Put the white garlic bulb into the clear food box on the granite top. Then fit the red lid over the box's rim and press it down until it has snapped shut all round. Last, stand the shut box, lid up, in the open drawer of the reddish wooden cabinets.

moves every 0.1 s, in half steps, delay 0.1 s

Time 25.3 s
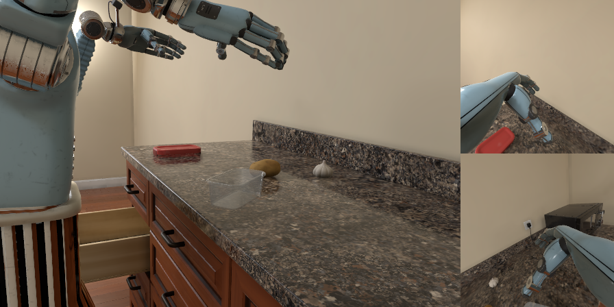C511 R509489455529565571592502461108t516523626i525655627m507655627r489656622l472656603e463430370 L450480567584549477467513407108t516477626i525345627m507345627r489344622l472344603e363529548

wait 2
Lr500512503l500503502
Lr499548501l502530515
Li501500500r500579478l507571508
Lr501576450l509587473
Lr501544452l505561449
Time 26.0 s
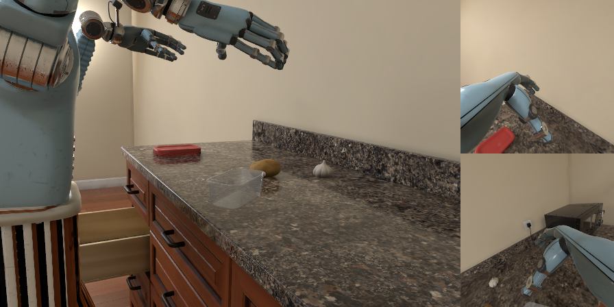C511 R509489455529565571592502461108t516523626i525655627m507655627r489656622l472656603e463430370 L450480567584549477467513407108t516477626i525345627m507345627r488409614l476396618e363529548

Lr502514471l502524457
Lr501502495l501504480
Lr501501497l502501496
Ll502500497
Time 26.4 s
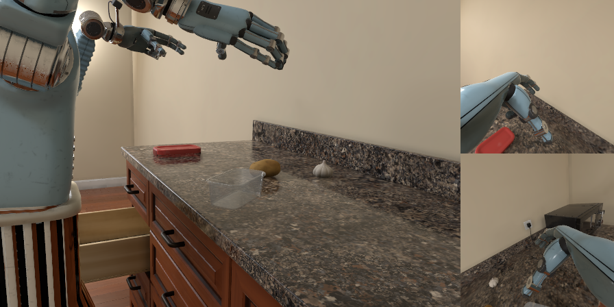C511 R509489455529565571592502461108t516523626i525655627m507655627r489656622l472656603e463430370 L450480567584549477467513407108t516477627i526345627m507345627r490437575l479440568e363529548

L502500499t500496500i500505500m500505500l501500495
L514506496504504502500t500492502i500512500m500512500
L529514490511508505500t500490501i500512500m500512500
L554526483519514511500t500491501i500499500m501500500
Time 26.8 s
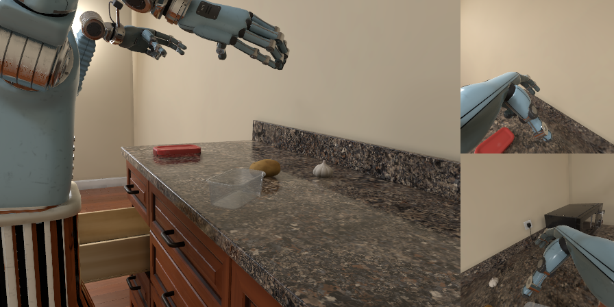C511 R509489455529565571592502461108t516523626i525655627m507655627r489656622l472656603e463430371 L453481566583551476464514408102t516472627i526353627m506353627r491437572l479440564e364530548

L577536475527520515500t500492502i500504501m500504501r500500497l501500497
L592540472530522516500t500498500i500503500m500503500r500500499l501500499
L595544470531522518500t500499499i500504500
L594544468533524517500t500499497i500502499r500500502
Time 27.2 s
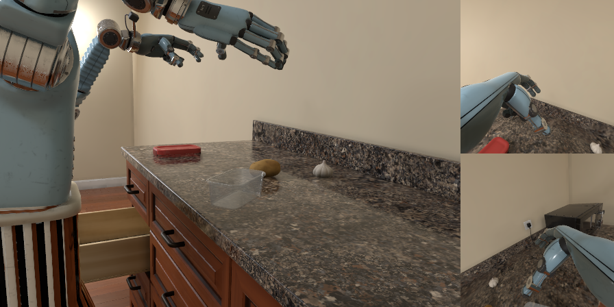C511 R509489455529565571592502461108t516523626i525655627m507655627r489656622l472656603e463430371 L470490561572565476449527418091t516466629i526358628m507358628r491437570l479440562e369528551

L594544468533524517500t500495499i500503500m500504500r500500499l501500499
L594546468533524517500t500499500i500501500m500501500r500500501l501500500
L594546468533524517500t500499500m500499500
L594544468533524517500t500501500m500498500
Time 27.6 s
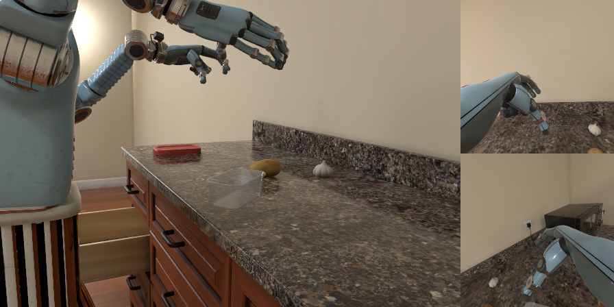C511 R509489455529565571592502461108t516523626i525655627m507655627r489656622l472656603e463430371 L490501554558579482431537438086t516463627i526360628m507360627r491437571l480440562e379524554

L596544467531524518500
L596546467531524518500
L596546467533524517500
L596546467533524517500
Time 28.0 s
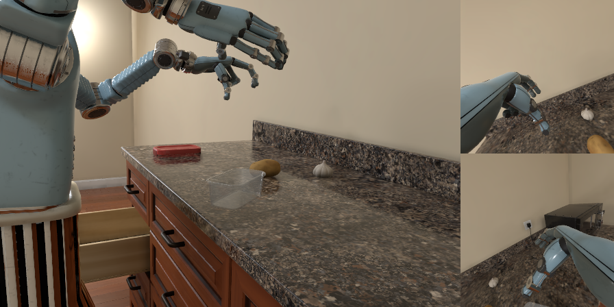C511 R509489455529565571592502461108t516523626i525655627m507655627r489656622l472656603e463430371 L511511548543590493416538461088t516463627i526359628m507359627r491437572l480440563e397520555

L595546465533524517500
L595546465533524517500
L595546465533524517500
L594548464533524517500
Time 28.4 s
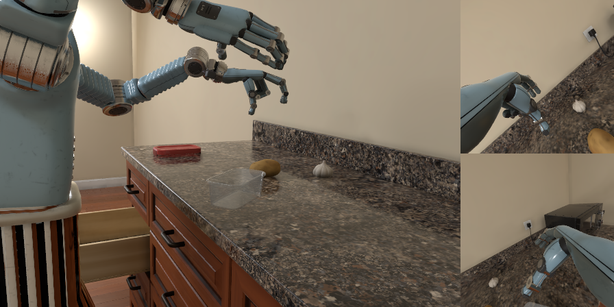C511 R509489455529565571592502461108t516523626i525655627m507655627r489656622l472656603e463430371 L531522542531595510406532487088t516463627i526359628m507359627r491437572l480440563e416517551

L594550464533524517500
L592554465530524516500
L589558467529522514500
L583562469529520514500
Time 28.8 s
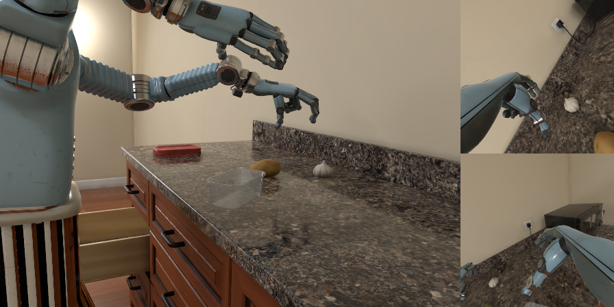C511 R509489455529565571592502461108t516523626i525655627m507655627r489656622l472656603e463430371 L552534536521594527402519510088t516463627i526359628m507359627r491437572l480440563e436512541

L575562469528520513500
L557550477521516510500
L536534485513510506500
L517516493
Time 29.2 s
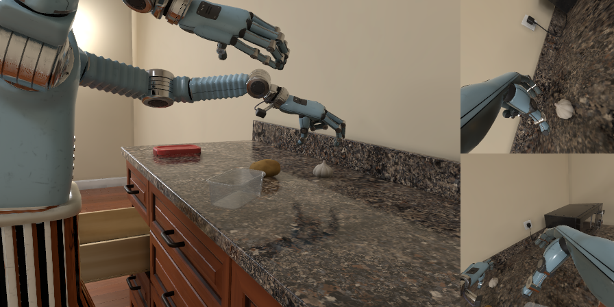C511 R510489454529565571592502461108t516523626i525655627m507655627r489656622l472656603e463430371 L566546531516590541403506525088t516463627i526359628m507359627r491437572l480440563e449509528

hold
hold
hold
L502514499t500496500i500504500m500505500
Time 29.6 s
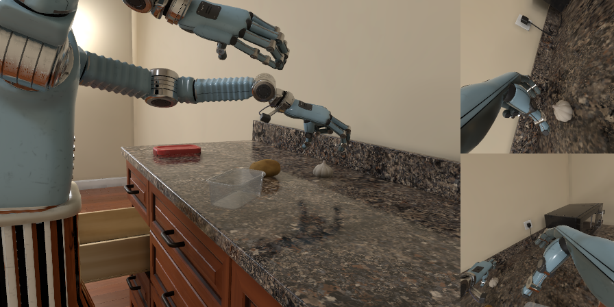C511 R509489455529565571592502461108t516523626i525655627m507655627r489656622l472656603e463430371 L567547531517589542404505526088t516463627i526359628m507359627r491437572l480440563e450509527

L504530499
L504552499t500496500i500504500m500505500
L503566501t500499500i500499500m501500500
L502566499t500496501i500503500m500503500r499500499l500499499
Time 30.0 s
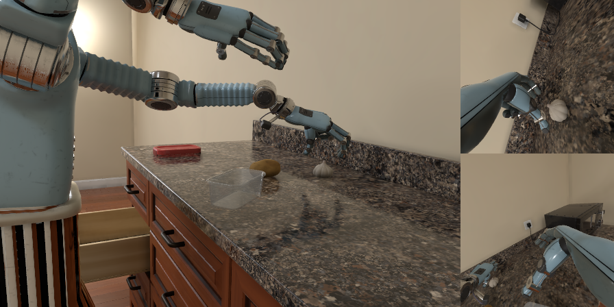C511 R509489455529565571592502461108t516523626i525655627m507655627r489656622l472656603e463430371 L568556531516589542404505526079t516459627i526363628m507364627r491437572l480440563e451514524

L500554500t500497500m500502500r499500500l500499500
L500540500t500495501m500504500r500500498l500500499
L500524500t500501500i500500499m500501500r500500501l501500501
L500510500t500501500i500501500
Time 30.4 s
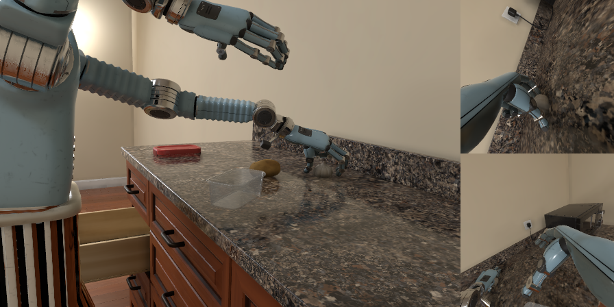C511 R509489455529565571592502461108t516523626i525655627m507655627r489656622l472656603e463430371 L569567530517589542404506526073t516455628i526366628m507367627r491437571l479439562e451517520

L498506501501500502500t500501499i501500500m500499500
R500500500 L498504501i500500501
hold
Lt500495500i500507500m500506500
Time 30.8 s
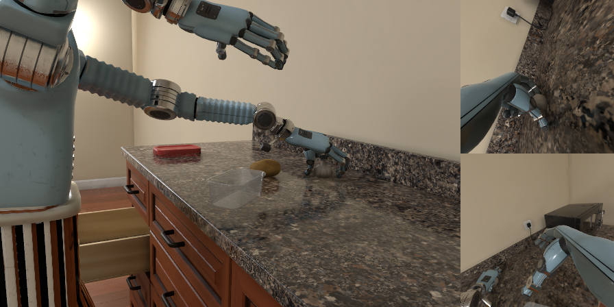C511 R509489455529565571592502461108t516523626i525655627m507655627r489656622l472656603e463430370 L569567530517589543404506527073t516455628i525366627m507366627r491437572l479439563e452517520

L497504502t500488500i500512500m500512500
L497502502499500503500t500488500m500512500
Lt500488500i501513501m500511500
Lt500501500i501499500m500500499r500500499l501500499
